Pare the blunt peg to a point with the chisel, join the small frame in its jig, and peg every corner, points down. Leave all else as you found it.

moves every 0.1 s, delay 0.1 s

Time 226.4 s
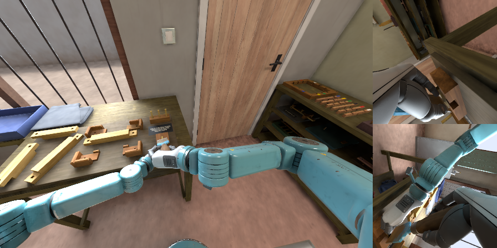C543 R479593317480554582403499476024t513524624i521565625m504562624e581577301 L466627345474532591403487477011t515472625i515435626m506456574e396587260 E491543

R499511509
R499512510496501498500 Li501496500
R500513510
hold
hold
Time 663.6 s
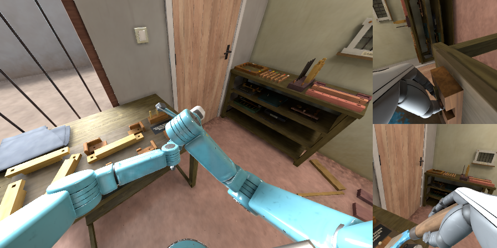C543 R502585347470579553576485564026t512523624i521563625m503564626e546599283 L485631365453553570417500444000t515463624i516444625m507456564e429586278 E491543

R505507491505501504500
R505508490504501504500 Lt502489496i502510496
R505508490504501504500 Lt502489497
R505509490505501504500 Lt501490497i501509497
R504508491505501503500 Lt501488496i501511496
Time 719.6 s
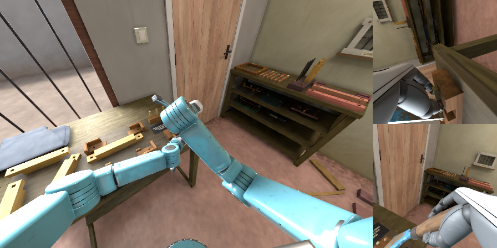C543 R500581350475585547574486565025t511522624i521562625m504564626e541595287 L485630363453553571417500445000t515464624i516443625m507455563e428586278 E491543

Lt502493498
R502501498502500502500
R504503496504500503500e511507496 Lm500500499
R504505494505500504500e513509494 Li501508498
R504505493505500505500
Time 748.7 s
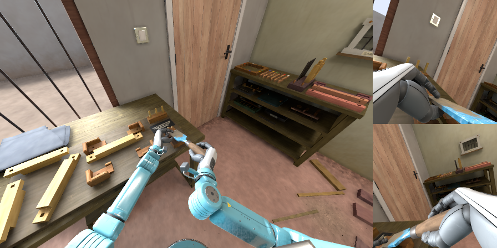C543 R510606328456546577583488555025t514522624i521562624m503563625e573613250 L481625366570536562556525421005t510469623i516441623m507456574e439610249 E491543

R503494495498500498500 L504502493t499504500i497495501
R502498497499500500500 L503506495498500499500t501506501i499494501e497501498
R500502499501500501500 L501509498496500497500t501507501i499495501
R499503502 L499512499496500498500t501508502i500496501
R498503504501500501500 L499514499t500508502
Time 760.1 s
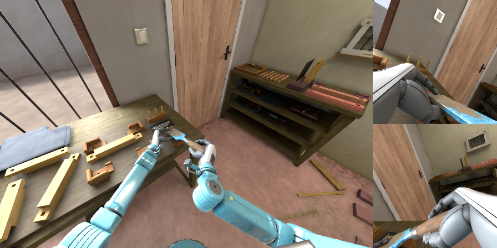C543 R509607334450543575579488560025t511522624i521560624m504563625e575612254 L478627370573533560557519420013t514472624i515432626m507456574e436608254 E491543

hold
Li501518494
Lt492504500i501519494
hold
Lt492504500
Li502519494
Lt493505501
hold
Li501520494
R494504510 L500523497495499502500
R496503508500499500500 L501517497496499503500t491506500
R499502505 L501511498497499504500
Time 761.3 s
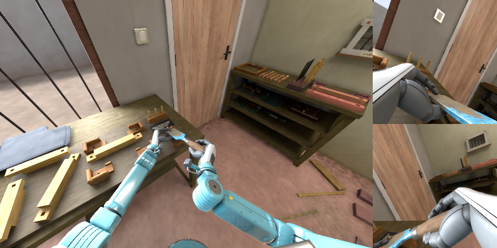C543 R509607334450543575579488560025t511522624i521560624m504563625e575612254 L478627370573533560557519420014t515473625i515432625m507456574e436608254 E491543

R500501502500499500500 L501504499499499504500t492505500i502519494
R501500499499500499500 L502499499501499504500
R502498497 L504499496i501512496e500501496
R503496495499500499500 L505501493500500502500t496502500i500505498
R504495494498500498500 L506502492500500502500i498500500
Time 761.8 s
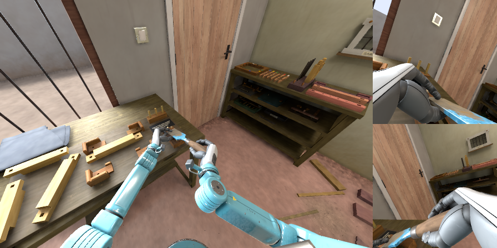C543 R510607332449545574578488561025t513522624i521561624m504563625e577612252 L479625368570535562557523421009t511476625i517447622m507456574e437609251 E491543

R505495494498500498500 L507502492501500502500t499502500i497496501
R505495494498500498500 L506502493t500502500i497494502
R505495494 L506501493501500501500t501502500i496492502
R503497496e503499502 Lt501502500i497491502
R501499498e502499503 L502501498t502501500i499492502
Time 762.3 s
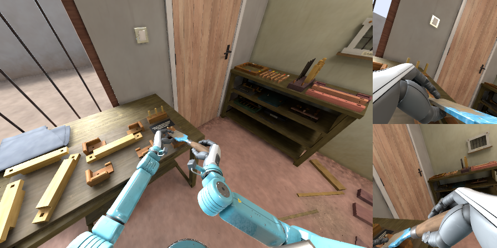C543 R513605329451548572578487561025t513522624i521561624m504564625e578612251 L482625365570536562557526422011t511475624i516442623m507456574e439610248 E491543

Lt503499500i499494501
R500500500500500500500 Lt503498500
Li500498500
R500500500
Lt501498500
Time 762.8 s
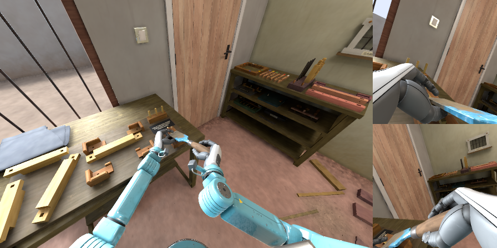C543 R513604329451549572578487561025t512522624i521561624m504564625e579612252 L482625364569536562556527422015t514475624i515433625m507456574e440610247 E491543

L500501500
R500501500t502524493 Lt501498500
hold
Lt501499500
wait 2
R500499498500500499500 L500501499t501500500
R500498495500500498500 L501501498499501500500
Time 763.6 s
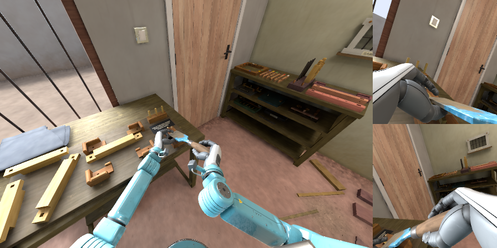C543 R513604329451548572578487561025t512522624i521561624m504564625e579612251 L482625364569536562556527422014t515473625i515433625m507456574e440611247 E491543

R501497493500500498500 L501501496
R502497494 L501501496499501499500
R502499497 L501504497498500498500
R500501500 L500508499497500498500
R498503503 L499511499497500498500
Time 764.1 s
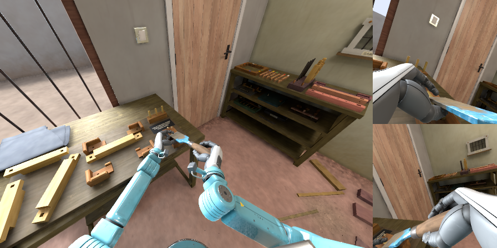C543 R513604327452549573578486561025t512522624i521561624m504564626e579612251 L483626363571536561556524421014t515474625i515433625m507456574e439611247 E491543

R497503504501500501500 L498513499497500498500
R497504505 L498516499496500498500t497502500
R496505506501500501500 L498519499495500499500t496503500
R495505508501500501500 L498520499495500500500t495504500i499503500
R494505509 L497520500495500500500t493505501i498505500
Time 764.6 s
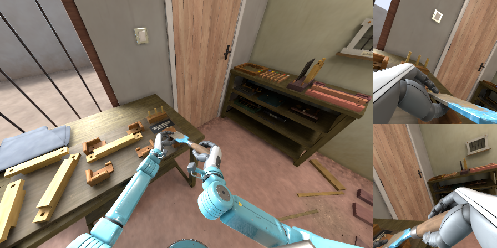C543 R513605328452548573578485561025t511522624i521561624m504564625e578612251 L482628363573534560557519420013t519471624i517429626m507456574e438611248 E491543

R493505510501500501500 L496519502t492505501
R494503508 L497519501t491505501i498510499
R494504508 L497519501t490504500i498511498
R494504510 L497519502t489504500i497511498
R493504510501499501500t506525494 L497520502t488504499i498512497
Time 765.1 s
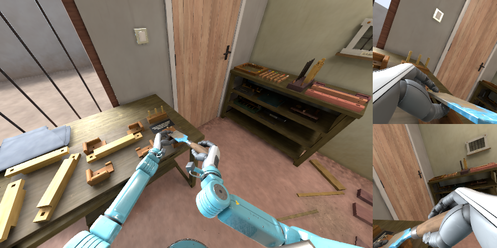C543 R512606330452546574578485560025t511522624i521561624m504563625e577612252 L481628365573533559557518420016t520473625i517428627m507456574e436610250 E491543

R492505511 L496520502t487502499
R491506512 L496520503t487501499i498512497
R490506513 L496521503t486500499
R490505513501500501500 L496521502495499502500t485498499i498512497
R493504511 L498521500t485499499i499515497
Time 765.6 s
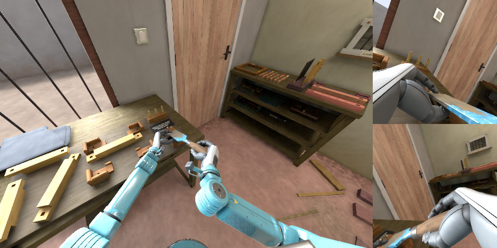C543 R511606331451546574578485561025t512522624i521561624m504563625e577612252 L480627366573533559557518420019t518476624i515428626m507456574e436609251 E491543

R494504510 L498521500t485499499i500517496
R493504511501500501500 L497522501t485499499i501518496
R492504511 L497522501i501518496
R492505512 L497522501t484497498i501519495
R492505513 Li501519495
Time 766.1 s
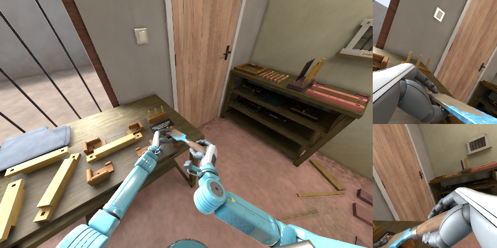C543 R510607332451545575578485560025t512522624i521560624m504563625e576612253 L479627368574533559556517419019t518476625i514428626m507456574e434609253 E491543

R492506513 L497522501t483496498i501519495
R493504511501500501500 L499522499i502521495
R494504510 L500522498
R493504511 L499522499t484503498i503523494
R493505511e496499507 L499523500i503523494
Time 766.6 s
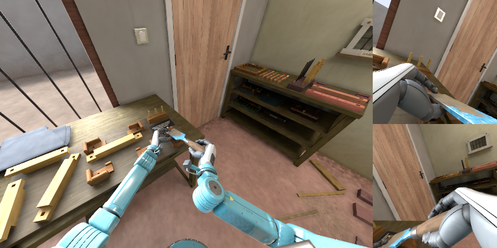C543 R509607333450544575578485560025t512522624i521560624m504563625e575612254 L478627369573534559557518420013t516470624i514428626m507456574e434608254 E491543

R492505512501500501500 L499523500t483503498i503524494
R492506512 L499523500t483503498i503523493
R491506513 L499523500i503523493
L499523500
R491505513 Lt482501498i503523493
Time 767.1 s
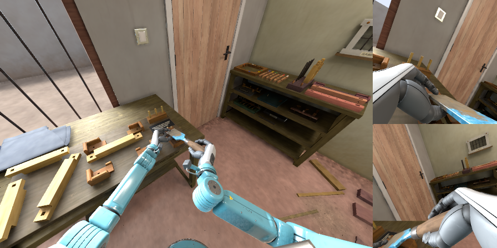C543 R509608334450544575578485560025t512522624i521560624m504563625e576612255 L477627370573533559557517420015t516474624i515431626m507456574e434608255 E491543

hold
Lt482499498
hold
Li503523492
R492505513 Lt481498498
R492505514500499501500 L500523498496499502500t482498498
R493504515 Li504524492
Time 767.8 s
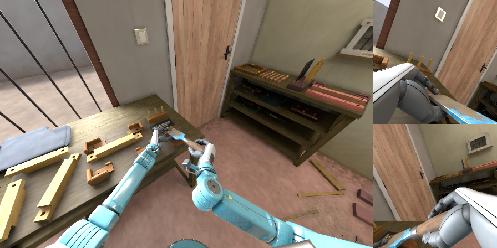C543 R509608334450544575578485560025t512522624i521560624m504563625e575612255 L477627370574533559557517420016t516475625i514432626m507456574e434607256 E491543

R492504515 L500523499496499503500t482497498
R491503514500500500500
R490503514
Lt482499497i503525491
R496501507
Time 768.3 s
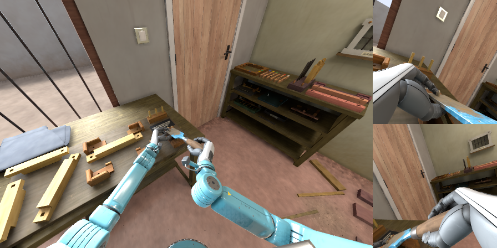C543 R508607336450545574578486561025t512522624i521560624m504563625e575612255 L477627370573533560558517420010t516470624i516433626m507456574e435607255 E491543

Lt483504498
Lt483505499
Lt484506499
Lt486506499i501519493
R492498503499503499500 L502518496t496498499i500510497m500500499
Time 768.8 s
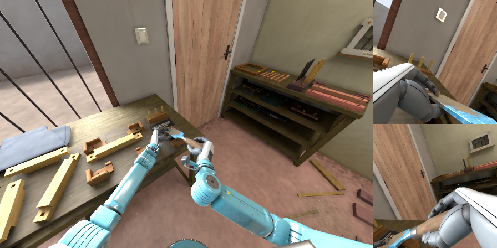C543 R508607336450545574578486561025t512522624i521560624m504563625e574612256 L477627371573533560558517420009t515469624i516434625m507456574e436607255 E491543

R484492498497506497500 L502513497496501503500t500492498i501511497m500500497
R483487498495506496500 L501507498498501503500t501487496i502516495
R488485501494504495500 L500501499499501503500t501486496i501518495m500500497
R494487504495501496500 L499497498500500503500m500500497
R497491504497500498500 L495496496502500503500t502494498i501515495m500500497
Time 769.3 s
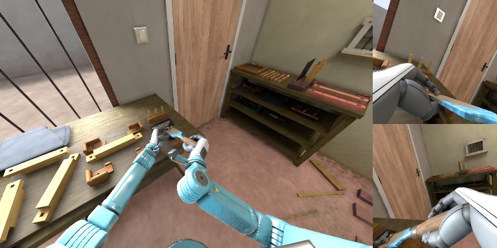C543 R503602335458554573581485557025t513522624i521561624m504563625e563613257 L477626370572536560557520420001t514462621i516436625m507456571e434607254 E491543

R498495503498500499500e496497508 L491497492503500503500t503497499i501508497m500500497
R499496503498500499500 L489497487t503500500i500502499m500500497
R499496504499500498500 L488498484502501501500t504502501i500498501m500500497
R500496505499501498500 L489498483502501501500t503504501i499496501m500500497
R499493506498501497500 L492498486503500502500t501502501i499498501m500500499
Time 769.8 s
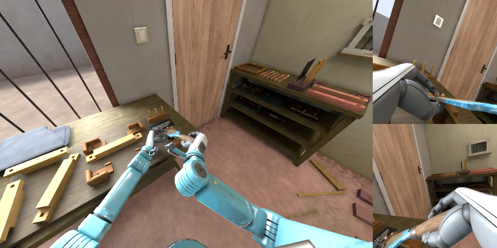C543 R502600336458558570579485559025t512522625i521560624m504563626e560612261 L472625365570536561556525421002t515464623i516438624m507456566e430609249 E491543

R498489508496500496500 L497498490504500503500t500502501i500501500m500500501
R497486509495499496500 L502498490505500505500t499506501i499498501m499500506
R497486510495499496500 L503497489506500507500i500498501
R497491506497500497500 L503498491505500505500m500500504
R499497502 Lm500500502
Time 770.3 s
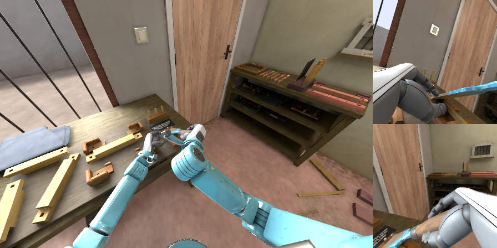C543 R500594340462566564577485562025t513522625i521561624m504563626e554609267 L471623359567537564553536423010t515470624i515435625m506456570e430612241 E491543

Lm500500502
Lm500500502
R500499500 L500500500m500500502
Lm500500502
Lm500500502
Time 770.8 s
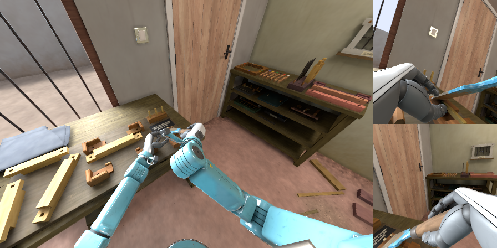C543 R500594340462567564578485561025t513522625i521561624m504563626e553609268 L471623358567536565553537424011t515471624i515435626m506457573e432612240 E491543

R499498501500500499500 L500500499
R497494505499499497500 L501499497502500502500
R495490509497498496500 L502498495503500504500
R495489510496498495500t503525493 L502496494503501507500
R495488509496498496500 L502495493503502511500
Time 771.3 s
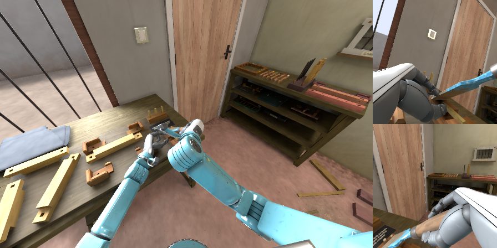C543 R499592343464571561576483563025t513522625i521561624m504563626e550607271 L472622357566537566551541425011t515471624i515435626m506457574e432613239 E491543

R495489509496498496500e492488519 L500495492503502515500
R494489509496498496500e494486521 L500495492503502517500
R495489510496498496500e494484521 L498495493502502519500
R494489510496499496500e494484520 L498495493501502520500
R494490510496499496500e494483519 L498495493501503520500
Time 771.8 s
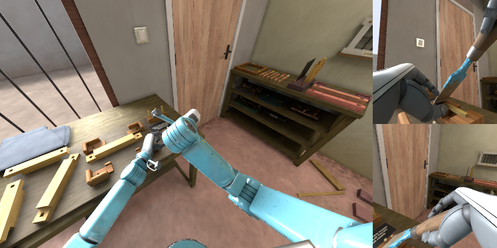C543 R497586348468578554572483567025t513522625i521561624m504563626e546601281 L471620353555552565534558426011t515471624i515435626m506457574e424612238 E491543

R494490510496498496500e494483518 L498495493501503519500
R494490510496498496500e494483517 L498495493501502520500
R495491508496499497500e494485515 L499495493501502520500
R497494504t502524493m501491496e496491508 L499495493501503520500
R499497501 L499496493501503519500
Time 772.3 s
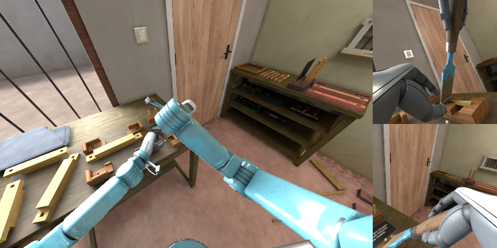C543 R494582352473584547570484570025t513522625i521561624m504563626e543592290 L470618349536567565508567426011t515471624i515435626m506457574e410606243 E491543

L500496494501502519500
L502498495501502520500
L504499497501503520500
L505500499501503520500
L505500500501503520500
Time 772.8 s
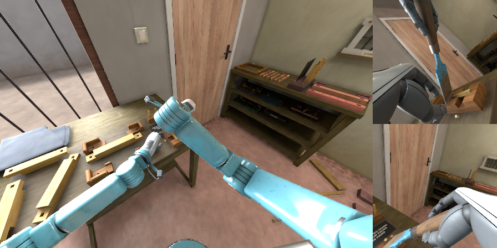C543 R494582352473584547570484570025t512522624i521561624m504564626e542591291 L469617347513575565481566428011t515471624i515435626m506457574e404600248 E491543

L506501500500503519500e499489517
L506501500500503519500e500490517
L505502500501503520500e502492516
L505502499501503520500e504493514
L505502500501503520500e506493514
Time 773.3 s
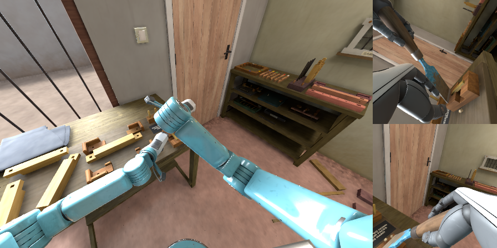C543 R494582352473584547570484570025t512522624i521561624m504564626e542591291 L471618347489574566454556430011t515471624i515435626m506457574e404595256 E491543

L506502500500503519500e507494514
L506503500500503519500e508495514
L507503502501503520500e510495514
L507504504501502520500e513495515
L509506507501502520500
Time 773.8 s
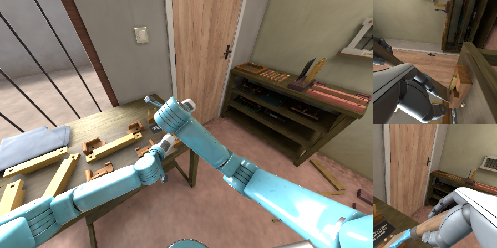C543 R494582352473584547570484570025t512522624i521561624m504564626e542591291 L474619348467565569434536434011t515471624i515435626m506457574e408593264 E491543

L511507510501503519500
L513508513501503519500
L513509514500503519500
L513509515500503517500
L511508517499503514500
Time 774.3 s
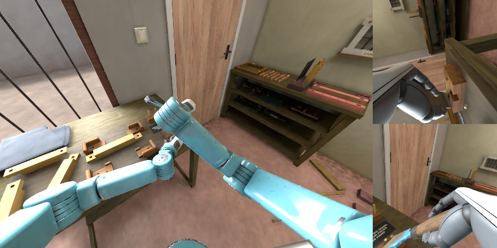C543 R494582352473584547570484570025t512522624i521561624m504564626e542591291 L479623354450549571422512438011t515471624i515435626m506457574e418590272 E491543

L509507518497503508500
L506505519495503503500
L503504518494503499500
L502503516494502497500
L502502512496501497500
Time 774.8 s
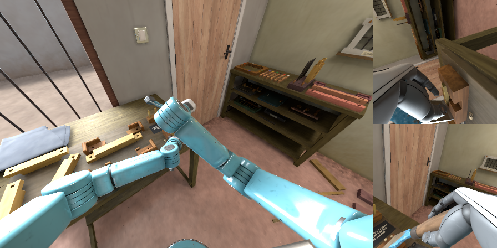C543 R494582352473584547570484570025t512522624i521561624m504564626e542591291 L482626364449549571419500442011t515471624i515435626m506457574e426587278 E491543

L501501507497501498500e501493505
hold
L499500501
hold
hold
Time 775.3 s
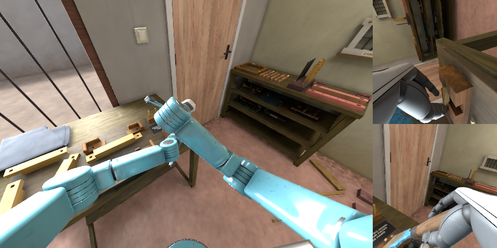C543 R494582352473584547569484570025t512522624i521561624m504564626e542591291 L483626366451553569418500443011t515471624i515435626m506457574e427584280 E491543

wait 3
R500498499
hold
hold
L500503500
L500507501
L501509501
L501509501
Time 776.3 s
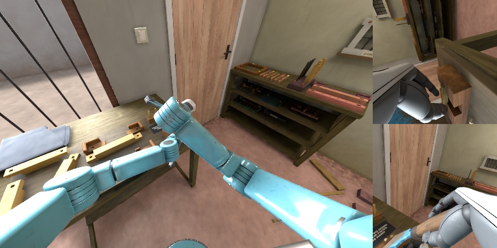C543 R494582352473584546569484570025t512522624i521561624m504564626e542591291 L483628367451553569418500443011t515471624i515435626m506457574e428585280 E491543

L503505502
L505500504
L505497504
L503496502
L502496501
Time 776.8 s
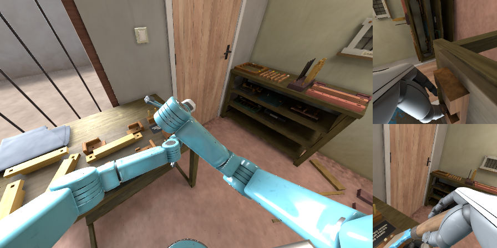C543 R494582352473584546569484570025t512522624i521561624m504564626e542591291 L484630368451553569418500443011t515472624i515435626m506457574e431585280 E491543

L502496501
L503497502t501499501
L503497502
L503497502
L503498502
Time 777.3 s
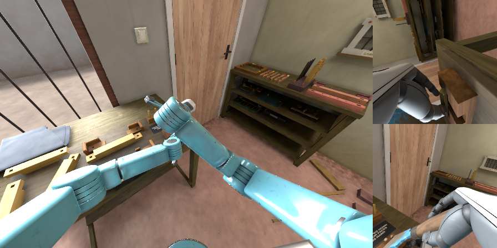C543 R494582352473584546569484570025t512522624i521561624m504564626e542591291 L485628369451553569418500443012t515473625i515435626m506457574e432584281 E491543

L503498503
L504499503t501498499
L504499502t501497499
L503499502
L500497500
